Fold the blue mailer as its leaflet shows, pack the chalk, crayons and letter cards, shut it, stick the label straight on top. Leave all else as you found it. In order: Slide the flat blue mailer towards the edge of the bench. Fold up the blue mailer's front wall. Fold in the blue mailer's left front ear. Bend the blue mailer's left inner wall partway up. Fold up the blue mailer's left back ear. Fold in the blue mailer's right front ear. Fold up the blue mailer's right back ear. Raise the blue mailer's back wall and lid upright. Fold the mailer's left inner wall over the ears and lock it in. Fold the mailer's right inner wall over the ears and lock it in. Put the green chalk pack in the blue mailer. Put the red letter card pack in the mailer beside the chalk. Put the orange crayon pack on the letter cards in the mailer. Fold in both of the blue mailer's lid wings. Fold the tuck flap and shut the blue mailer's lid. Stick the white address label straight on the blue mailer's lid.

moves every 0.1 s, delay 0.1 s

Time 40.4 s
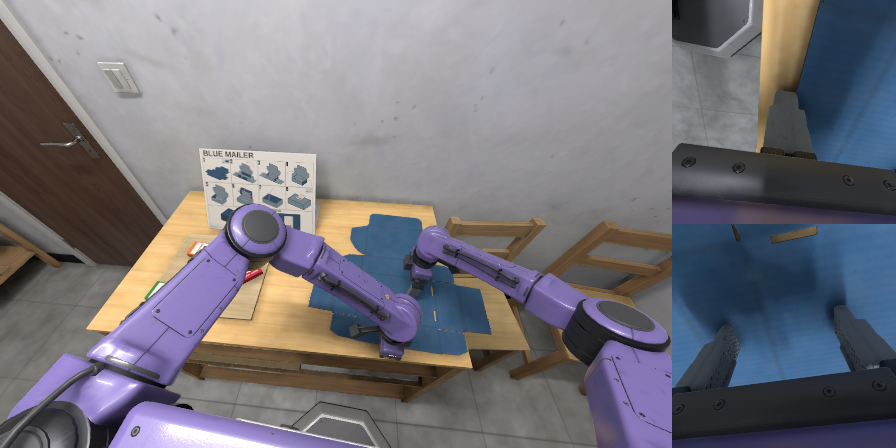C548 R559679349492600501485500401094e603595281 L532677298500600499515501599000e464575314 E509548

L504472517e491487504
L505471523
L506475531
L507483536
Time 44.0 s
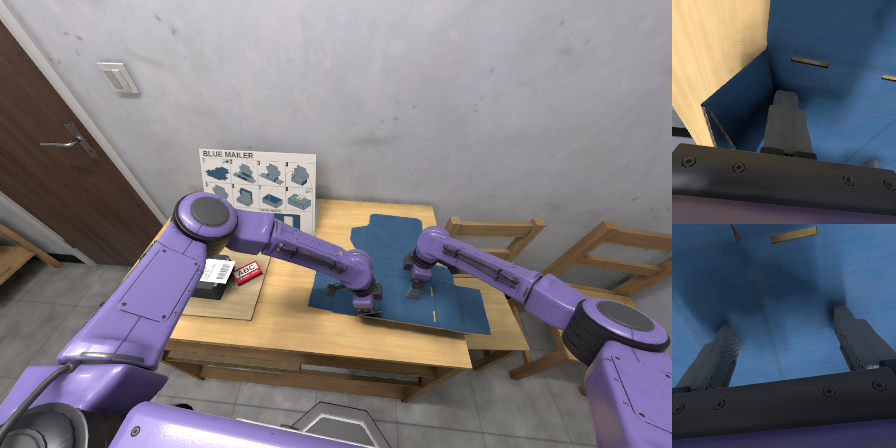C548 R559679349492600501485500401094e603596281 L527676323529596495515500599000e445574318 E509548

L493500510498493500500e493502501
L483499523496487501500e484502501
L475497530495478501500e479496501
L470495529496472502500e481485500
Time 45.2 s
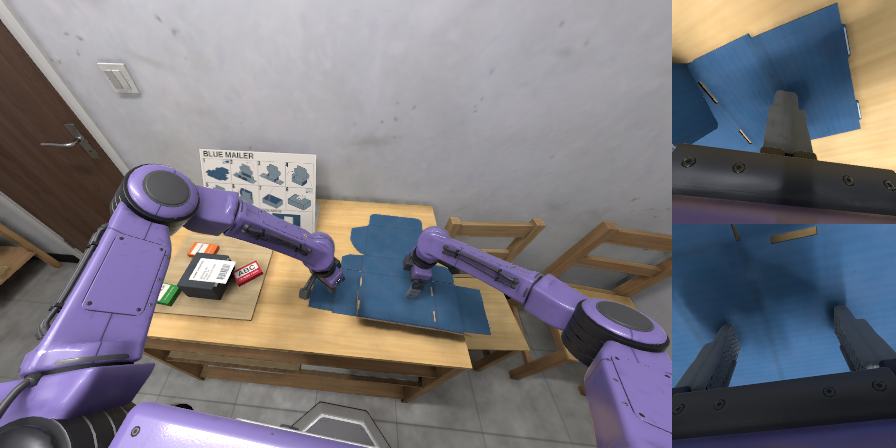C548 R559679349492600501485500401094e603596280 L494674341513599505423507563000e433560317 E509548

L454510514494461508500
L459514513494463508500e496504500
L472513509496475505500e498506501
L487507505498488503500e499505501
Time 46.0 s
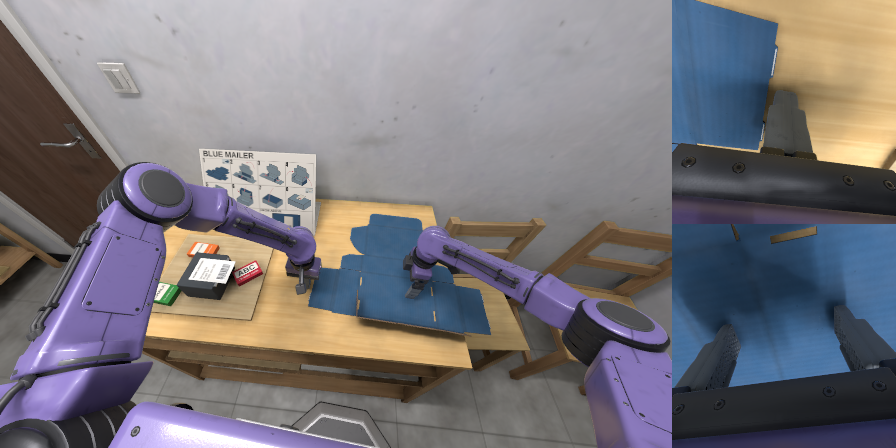C548 R559679349492600501485500401094e603596280 L475678345500600500401500514000e430559316 E509548

L503507503500501500500
L505511503
L508511503
L510506501
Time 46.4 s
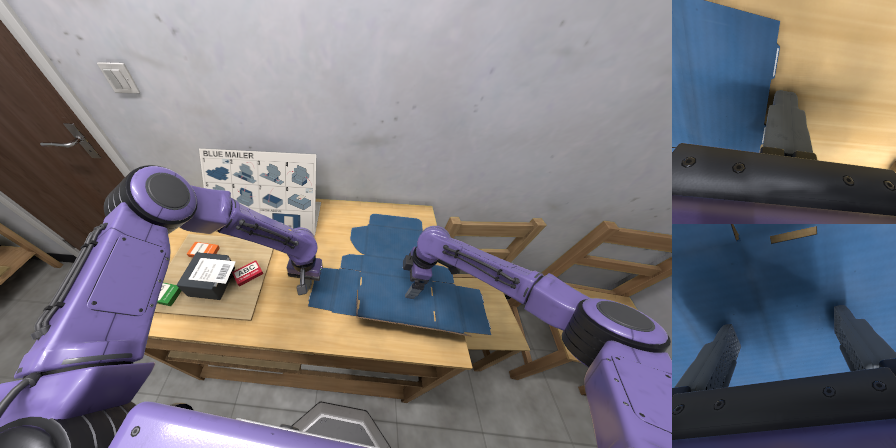C548 R559679349492600501485500401094e603596280 L476680346500600500401500515000e431560317 E509548

L510502500
L509501500
L506497501
L506491501
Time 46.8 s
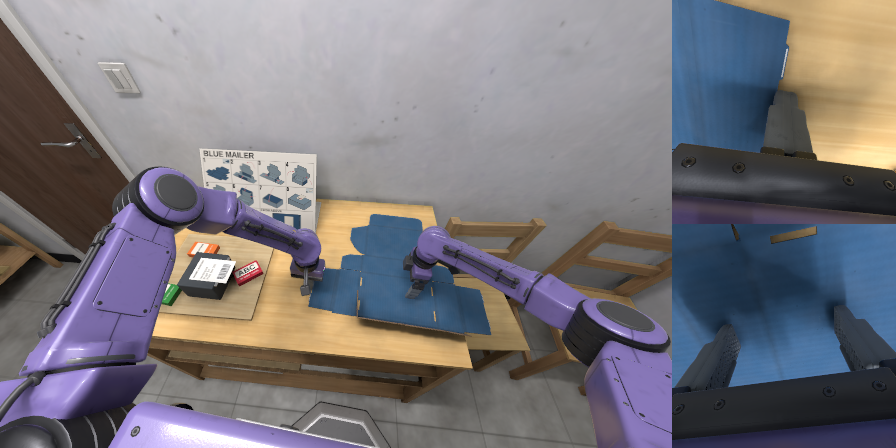C548 R559679349492600501485500401094e604596280 L478680346499600500401499515000e434561317 E509548

L507483501
L509477501
L512472500e495483496
L515470500
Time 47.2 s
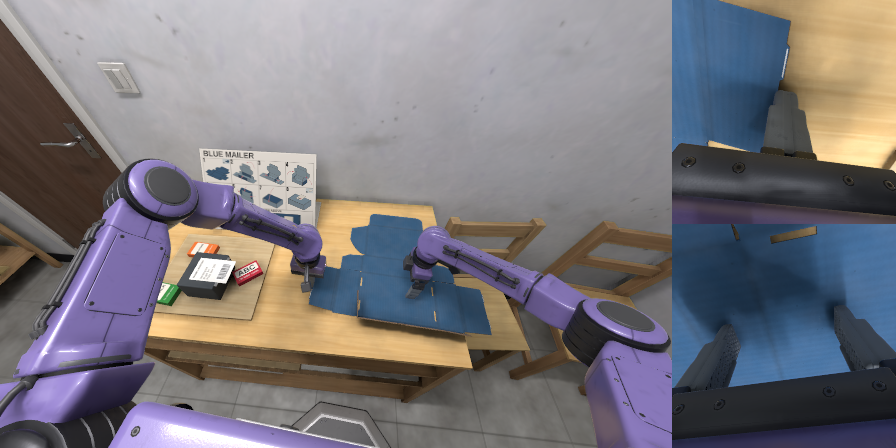C548 R559679349492600501485500401094e603596281 L479674346499600500401499515000e433557316 E509548

L521470499
L526474498
L528484498
L527496498
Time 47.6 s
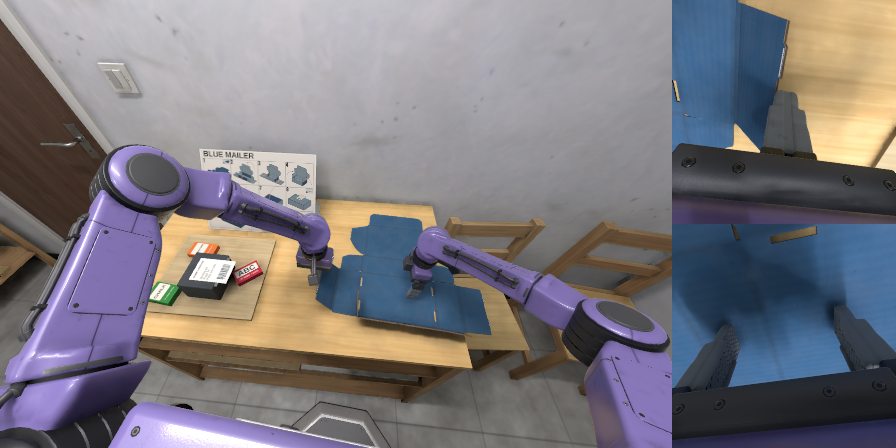C548 R559679349492600501485500401094e603596281 L485664345499600500401499515000e434551315 E509548

L523509499500500497500
L520517499499500495500
L520518499498500491500e496520505
L523509498498500488500
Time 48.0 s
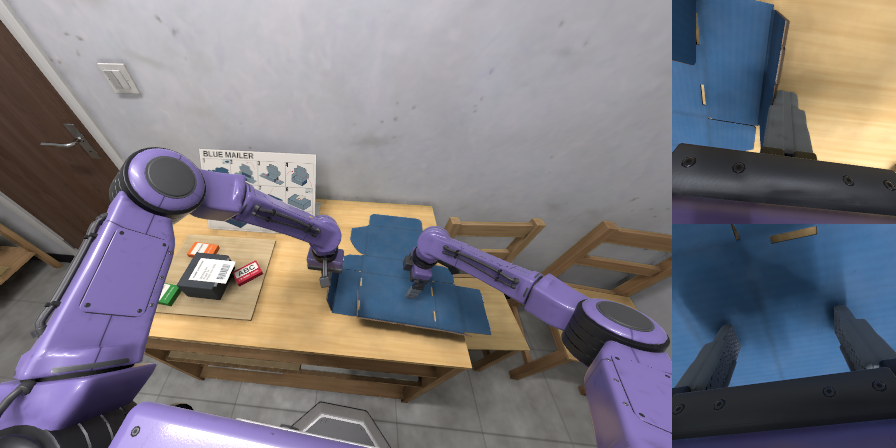C548 R559679349492600501485500401094e603596281 L493666343503600499401503515000e438552315 E509548

L525497498498500487500
L525488497498500488500
L526485497499500492500
L524485498499500495500
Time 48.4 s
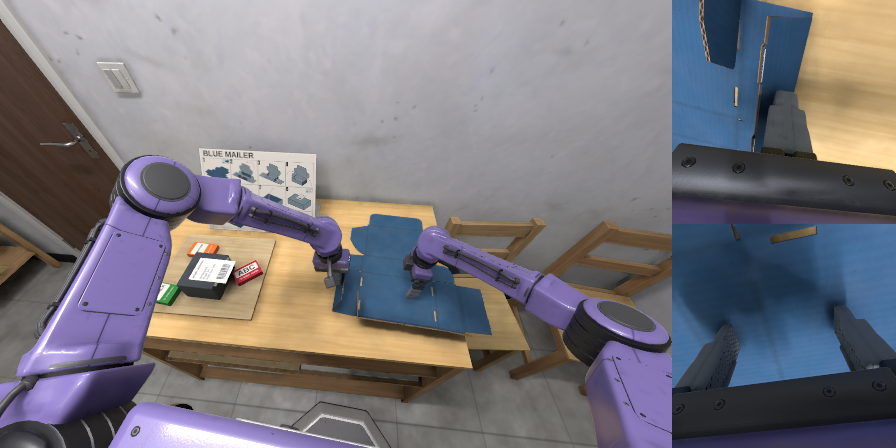C548 R559679349492600501485500401094e603595280 L501664342517598497403518515000e435556316 E509548

L518491499
L507496501
L488501504500500501500e490501500
L470503507501500503500
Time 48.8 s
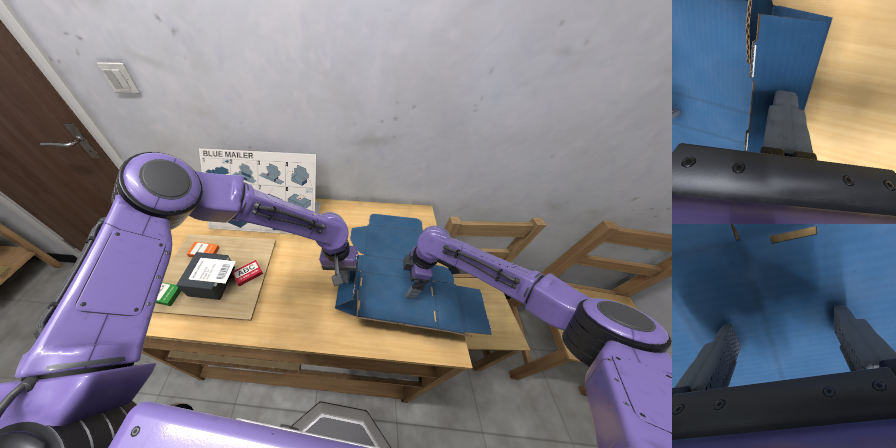C548 R559679349492600501485500401094e603596281 L506661341520598497403520515000e436555316 E509548

L457506509501500507500
L452508511501500510500
L450511512502500514500e492494497
L452512515502500514500e496498499
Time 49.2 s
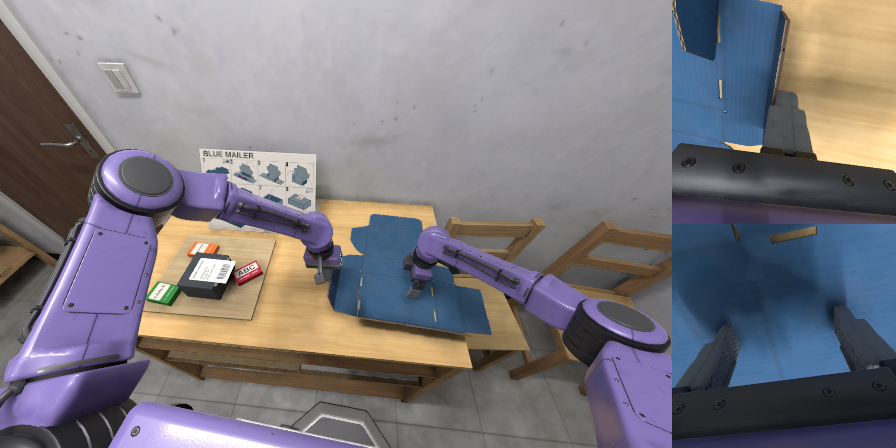C548 R559679349492600501485500401094e603596281 L492663344512599498402512515000e431553315 E509548

L469513527501500511500e503509503
L489513542e511522507
L504514552e517533509
L510515553e521538508
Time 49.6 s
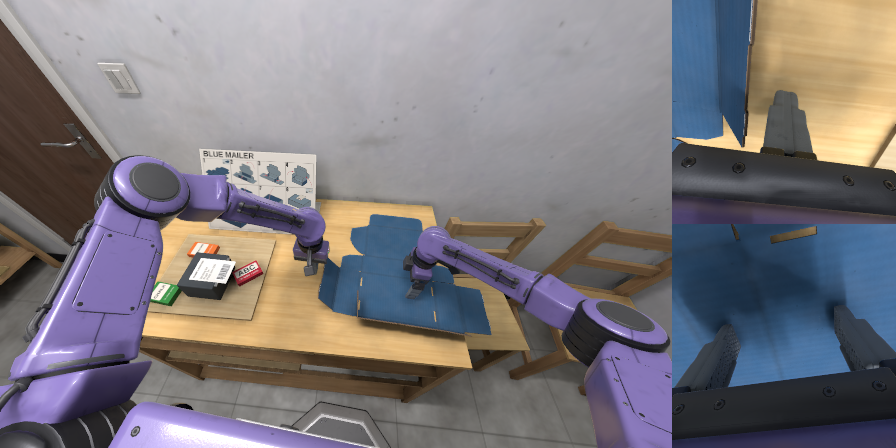C548 R559679349492600501485500401094e603596280 L482668357500600499401500515000e433559317 E509548

L518517547e529540506
L528521536501500500500e536541503
L539523519
L544523504
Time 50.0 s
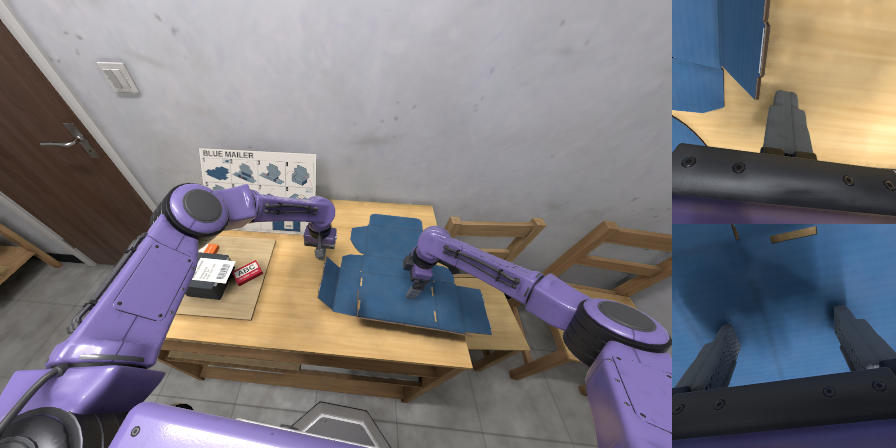C548 R559678348492600501485500401094e604595280 L490673370500600499401500515000e444573318 E509548

L534516498
L518509498
hold
hold
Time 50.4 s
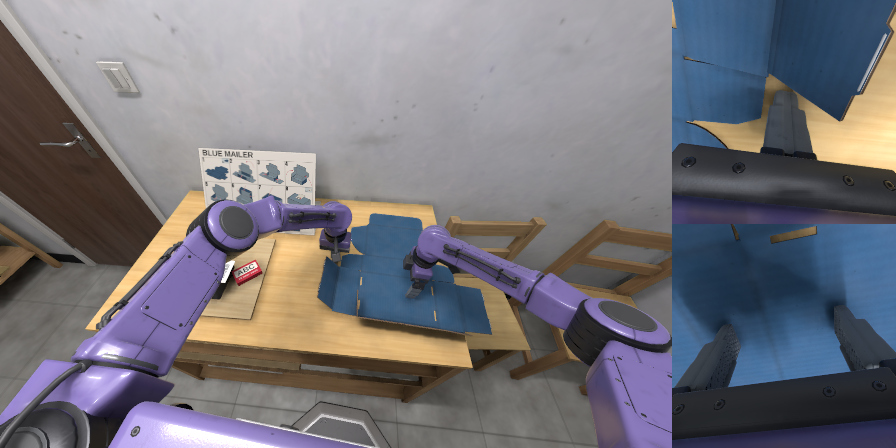C548 R559678349492600501485500401094e603595281 L498677369500600500401500515000e451577317 E509548

hold
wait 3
L501502502
hold
L501503501
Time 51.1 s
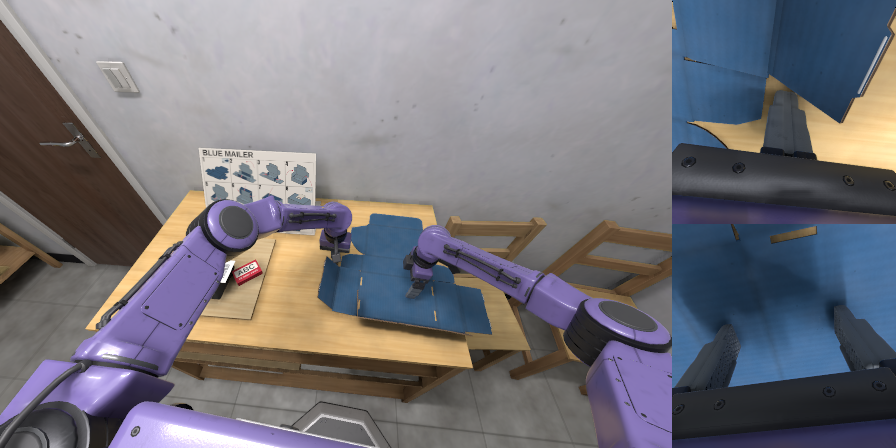C548 R559678349492600501485500401094e603595280 L498677369500600500401500515000e451577317 E509548

hold
L500502501
hold
L502504501
L504508500
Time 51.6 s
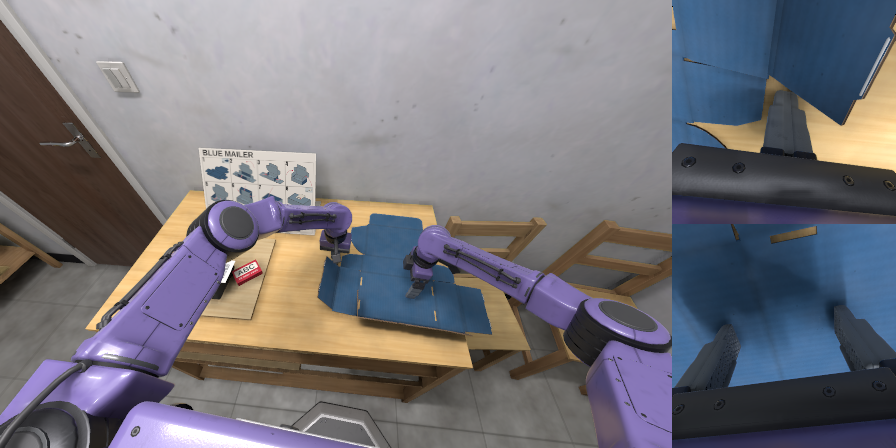C548 R559678349492600501485500401094e603595280 L498678369500600500401500515000e451577317 E509548

R500512499 L508510498
L511507499
L512503499
L510502500
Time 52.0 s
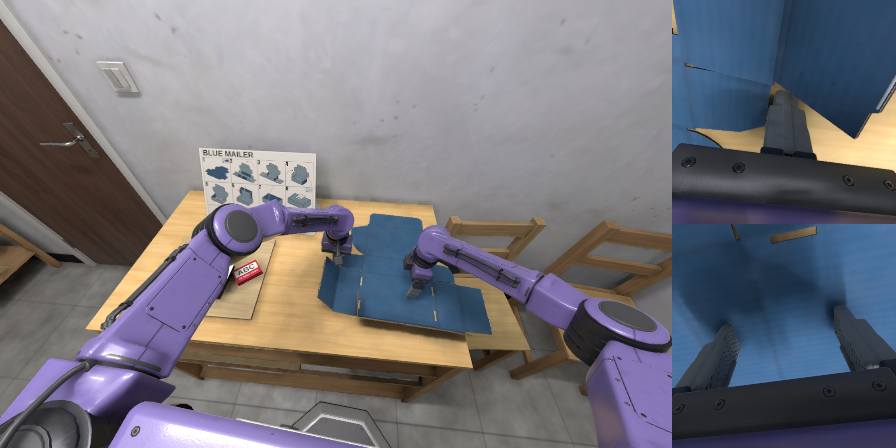C548 R559678349492600501485500401094e603595281 L501679368500600500401500515000e454580316 E509548

L507499500
L507495500
L508488500
L510481500
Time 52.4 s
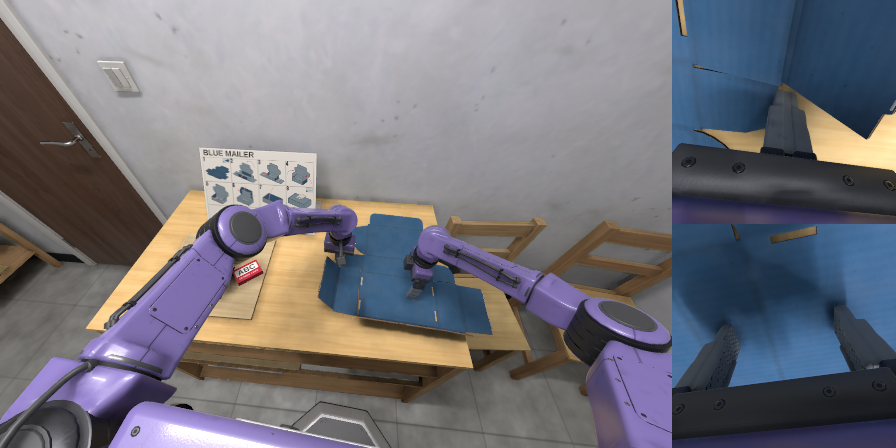C548 R560678349493600501485500401094e604595280 L502678368499600500401499515000e455578316 E509548

L514477499
L518474498
L524476497501500498500e503486500
L529479496502500498500
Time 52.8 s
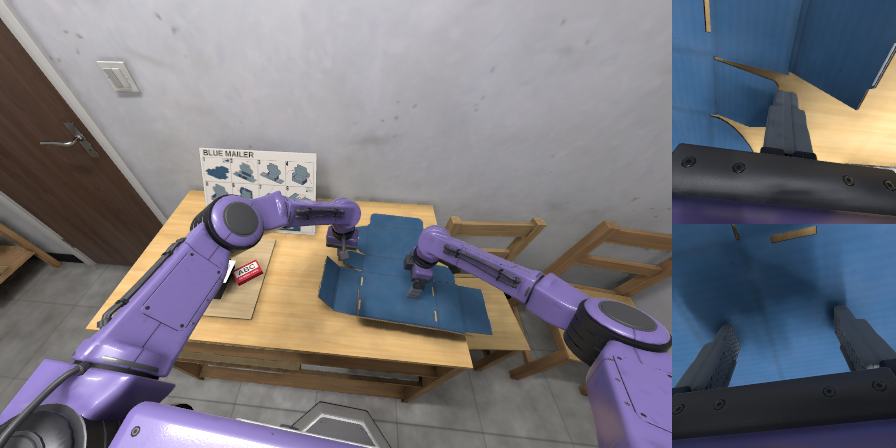C548 R560678349493600501485500401094e604595281 L505669368499600501401499515000e455571317 E509548

L533489496503500498500
L535501495503500499500
L534509497504500499500
L532511497505500499500
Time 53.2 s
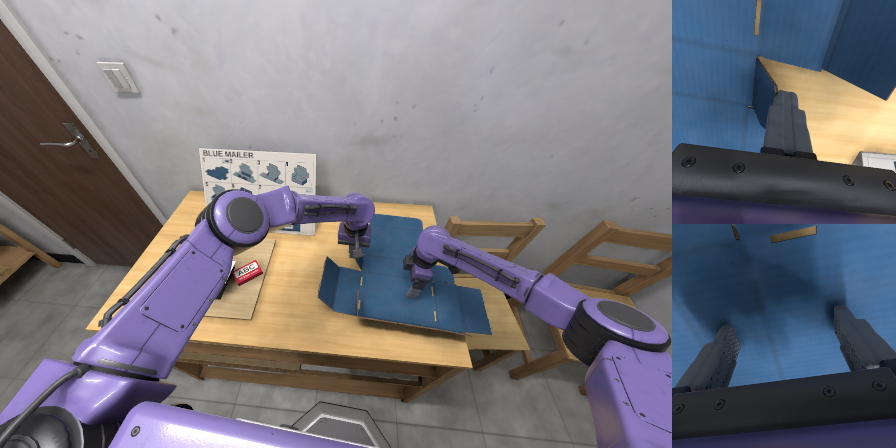C548 R559679349492600501485500401094e603595281 L515666366500600505401499515000e461572315 E509548

L530513498506500498500
L528516498506500499500
L524522498505500499500
L519527499
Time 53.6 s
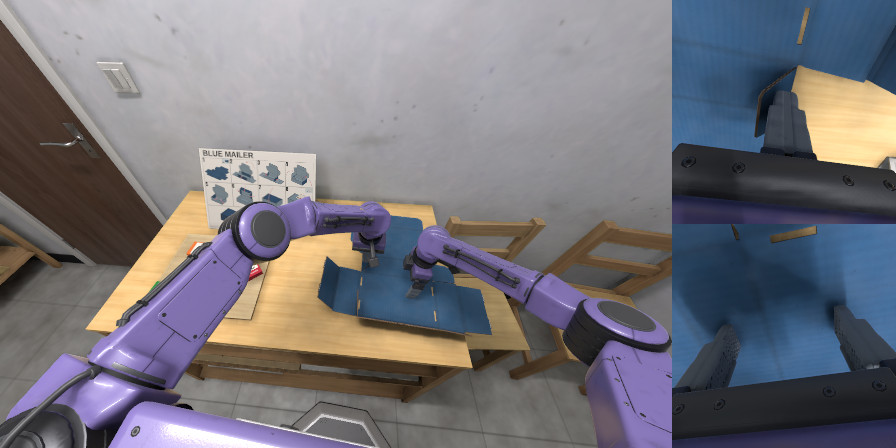C548 R559679349492600501485500401094e603595281 L526670364502599512401500515000e469576311 E509548

L512524500
L506516501
L501502498
L495489492
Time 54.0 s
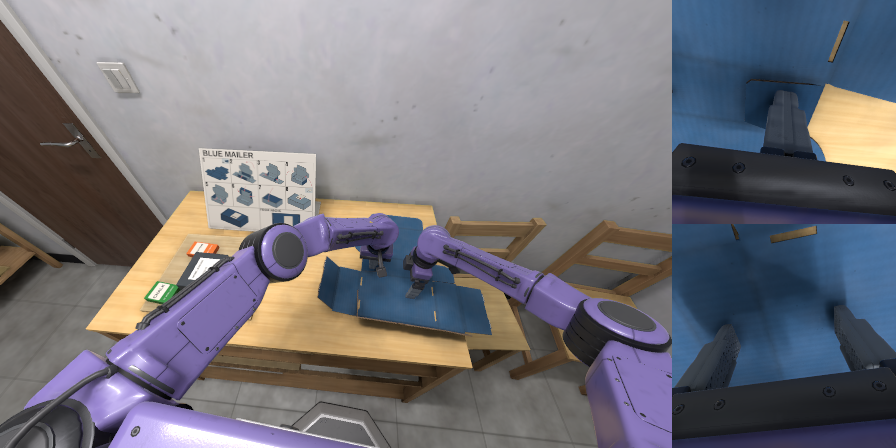C548 R559679349492600501485500401094e603595281 L530677363502599513401500515000e473582309 E509548

L493481482e483460512
L493480474e484456508
R500505499 L498486470e490464503
R500492499 L503493472e500476499
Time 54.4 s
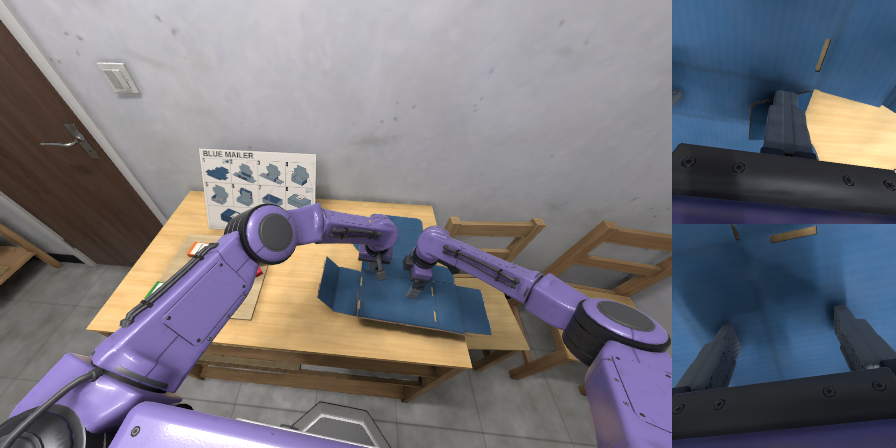C548 R559679349492600501485500401094e603596281 L528671356502599514401500515000e468568312 E509548

R506477493501503501500 L510498475e505488497
R516461485502509502500 L516500477
R525457471503520503460 L521499479498500500500
R529463460504531504460e547478452 L526501480497500500500
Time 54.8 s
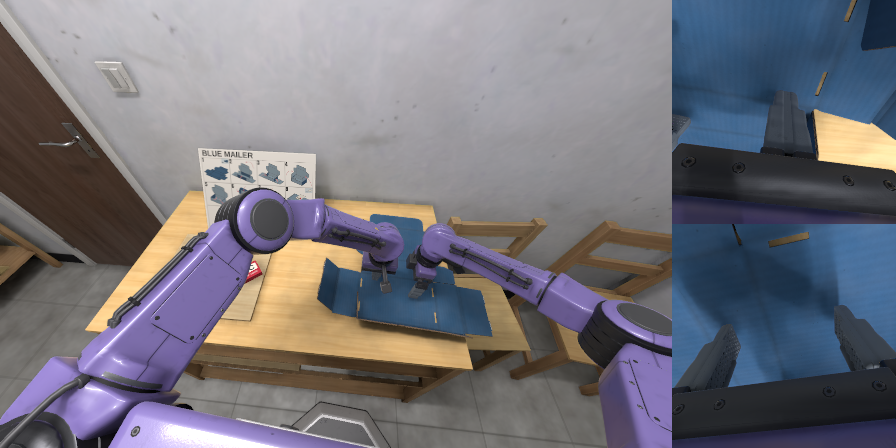C548 R562671344491600503478501402094e612589273 L531670346502599513401500515000e471565309 E509548

R529471453505539504460e546481442 L529506483496500501540
R529476450505543504460e540482438 L528512485497500501540e517527493
R526479448506544505460e533483435 L522517488498500500540e512531495
R522481444506544505485e527483433 L514520491499500500540e506531495
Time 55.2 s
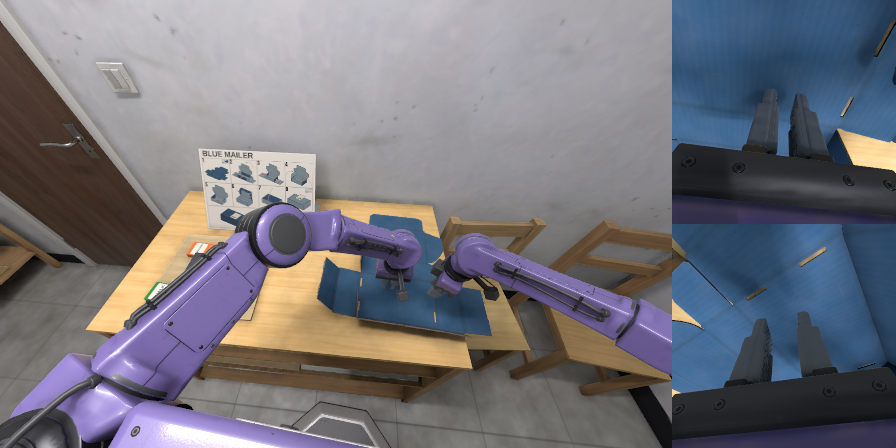C548 R572660328490598515436505423000e627583252 L541672340501600509401499515040e476573307 E509548

R515485441506544505500e519487434 L507522495500500499540e503529497
R508489439505544505500 L502522498500500500524e500525496
R503495439501543505500 L500517500e498521498
R499500442495541506500 L499510501e498510498
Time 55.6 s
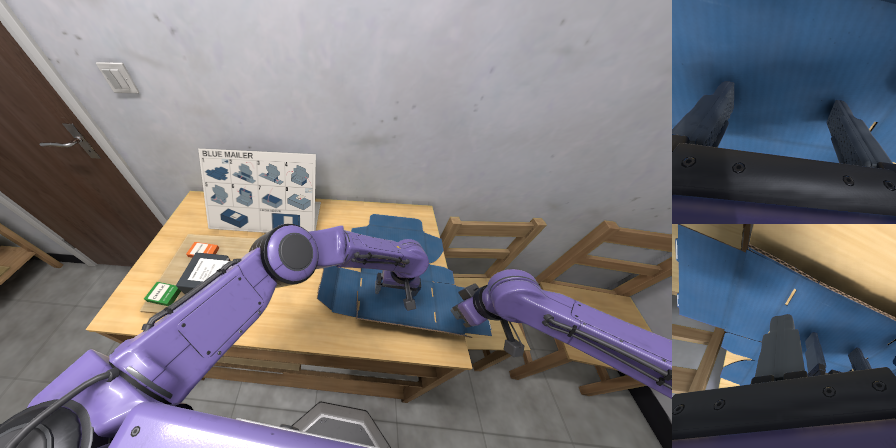C548 R577655307496596526405505468000e633578230 L544679339501600508401500515094e477582306 E509548

R499514455495535506500 L499509500e499508499
R500533477501528503500 Le500504499
R502549498506519499500
R503557515508510498500
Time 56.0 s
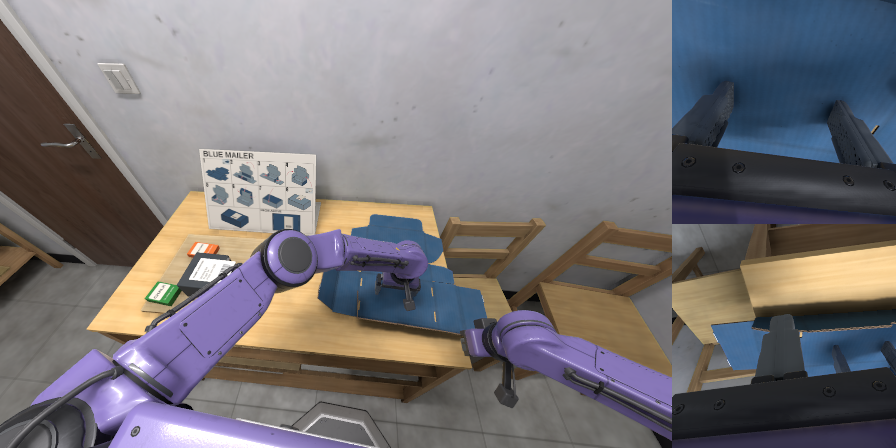C548 R577661294501597526400499509000e633579226 L544679339501600508401500515094e477583307 E509548

R503548519506504498500
R502529513
R501510506
hold
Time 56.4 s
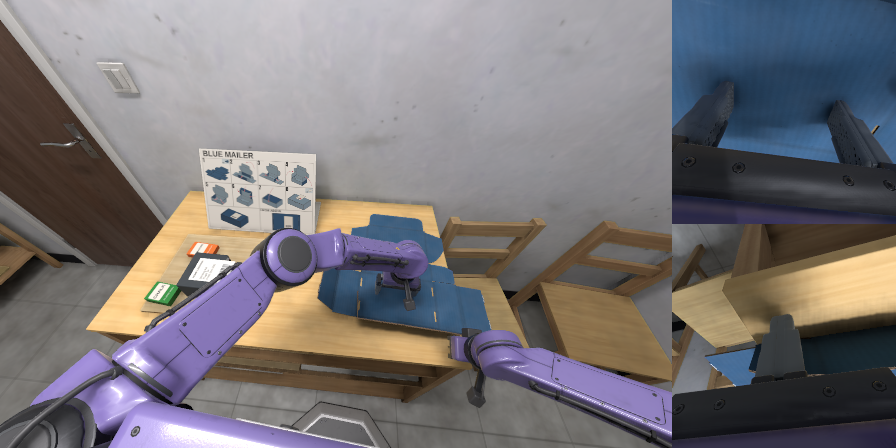C548 R578676298505595532401500515000e632584233 L544679339501600508401500515094e477583306 E509548

hold
hold
R501501502
R502501503
R502501504
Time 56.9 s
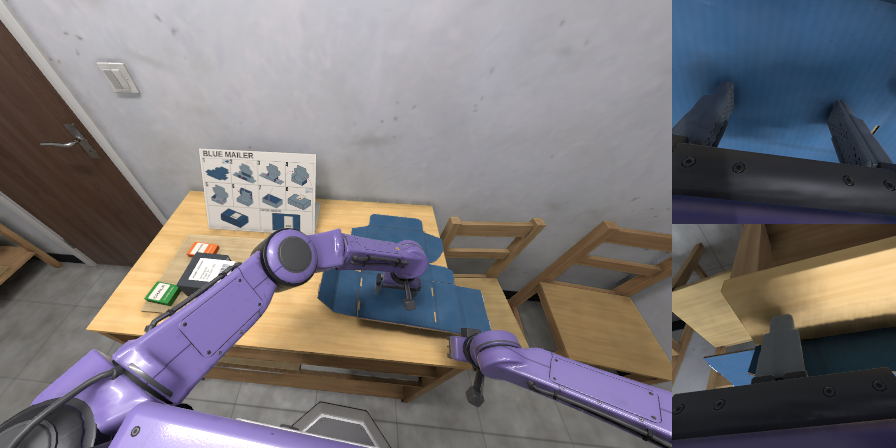C548 R578676298505595532401500515000e632584234 L544679339501600508401500515094e477583306 E509548

hold
hold
hold
R511501511
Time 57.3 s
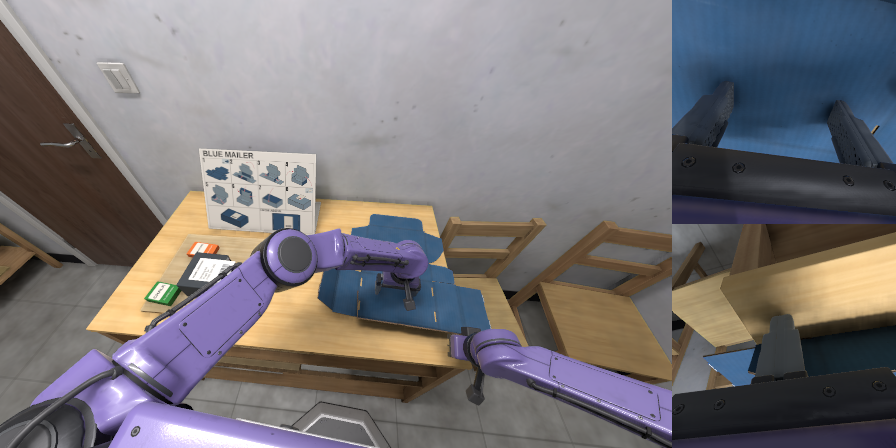C548 R579676299505595532401500515000e632584234 L544679339501600508401500515094e477583306 E509548

R521502522500500501500
R523501533500500504500 L499510500
R516500537499500508500
R503498537495499511500
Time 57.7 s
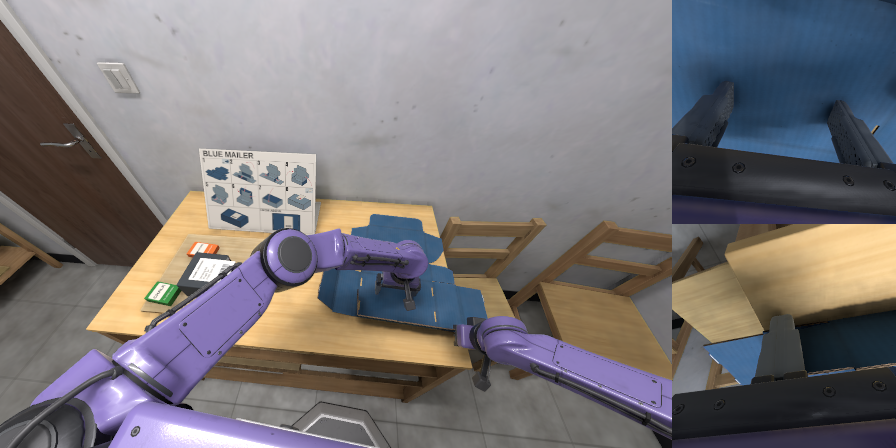C548 R585676308501595532401496515000e632583236 L544679339501600508401500515094e477583306 E509548

R493497535490499513500
R483496532486498515500
R477496530485497515500e489508536
R472498525486497514500
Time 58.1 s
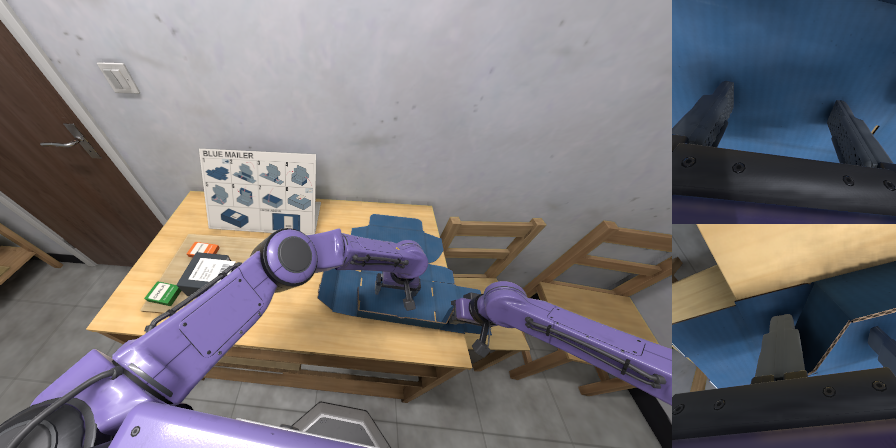C548 R581675320484597518403482514000e629584247 L544679339501600508401500515094e477583306 E509548

R468501519487497513500
R465504508491498509500
R463506499495498506500
R466507487
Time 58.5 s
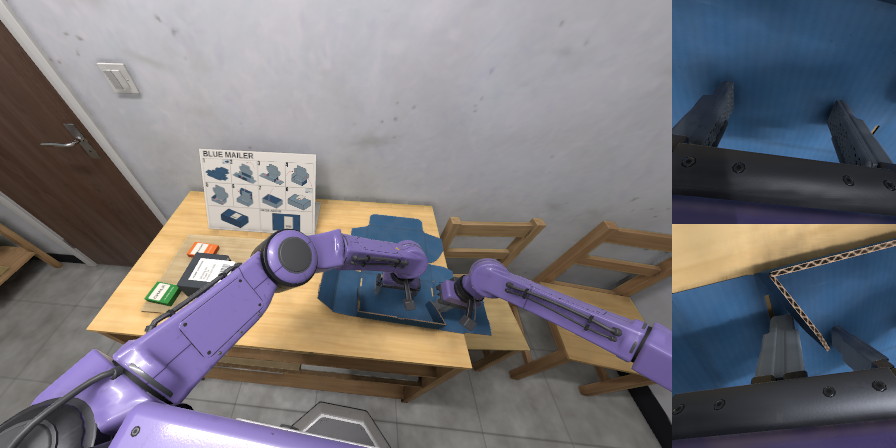C548 R569675323472596505405471514000e625587257 L544679339501600508401500515094e477583306 E509548

R472506481499500501500
R483503484
R494502494e501503497
R509500508e500504498
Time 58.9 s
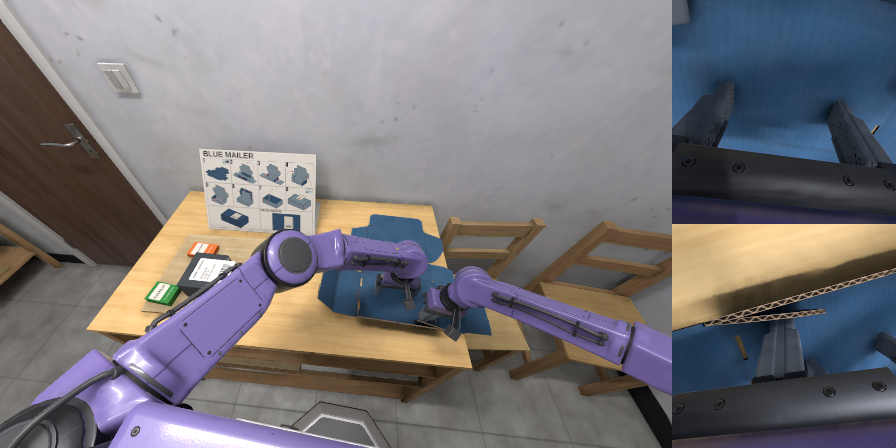C548 R561676318471596505405471514000e625588257 L545679339501600508401500515094e477583306 E509548

R521499518500500500500
R532496521502501498500
R538495519503501496500
R544494519503501494500
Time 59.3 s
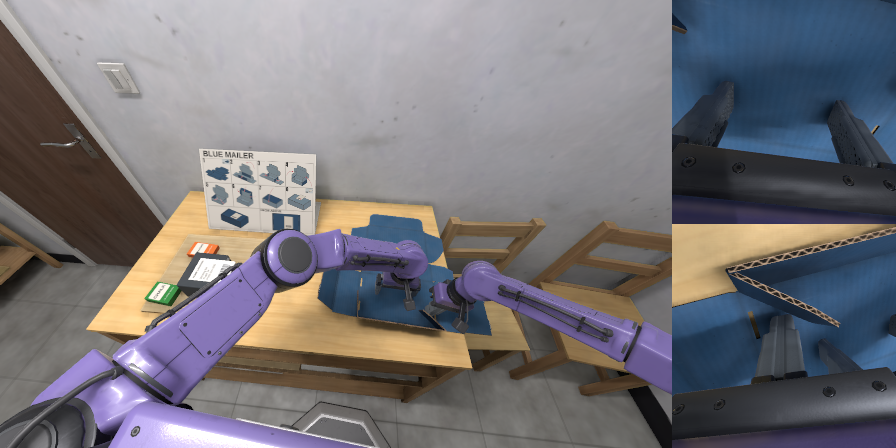C548 R570675324473596507405472514000e625587256 L544679339501600508401500515094e477583306 E509548

R548496521501501492500
R549499527499500490500
R548502532497500489500e491501518
R543505539496500489500e484506528
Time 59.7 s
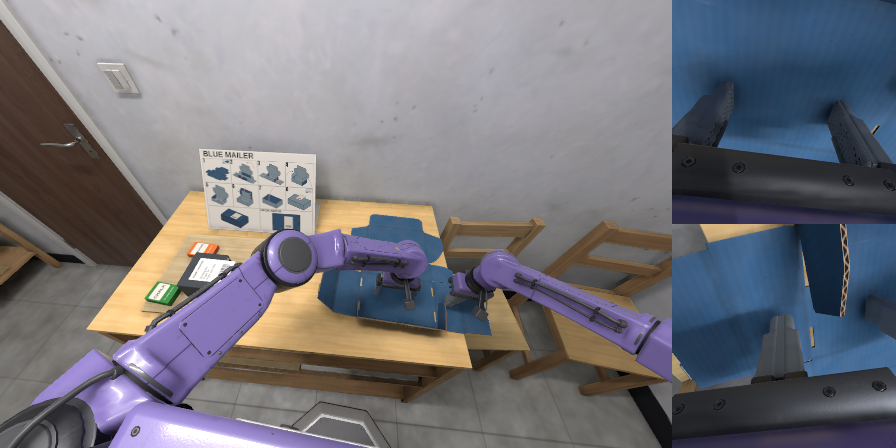C548 R585674331482598507403481514000e625585256 L544679340501600508401500515094e477583306 E509548

R538509544496500489500e477509535
R532511549496500489500e468511544
R527513548496500490500e462512545
R517510534497500493500e470509532
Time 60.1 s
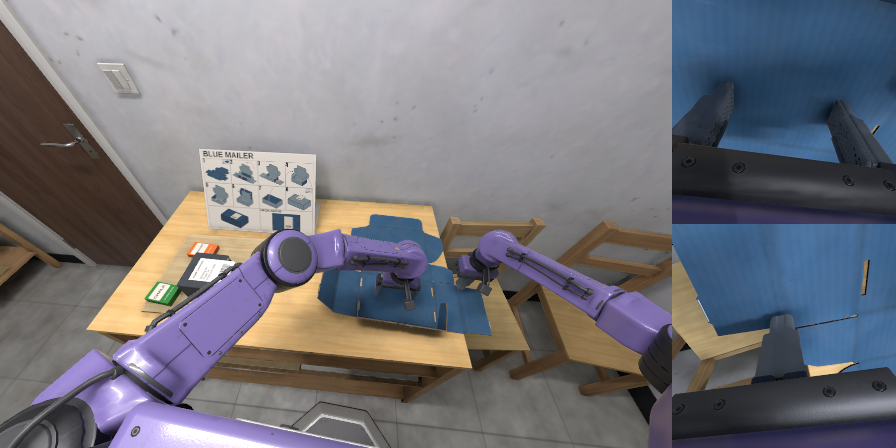C548 R599677346495600502401495515000e618588268 L544679339501600508401500515094e477583306 E509548

R508506517
hold
hold
hold
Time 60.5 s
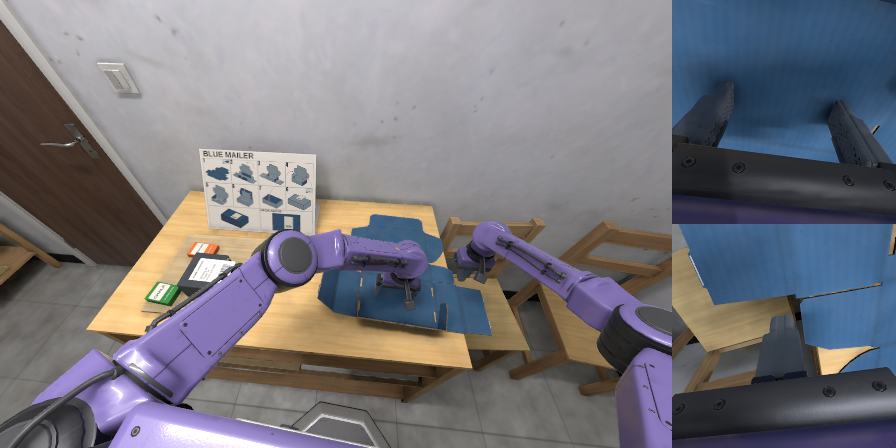C548 R602678352499600500401499515000e610590276 L544679340501600508401500515094e477583306 E509548

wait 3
R500502501
hold
hold
R498507502
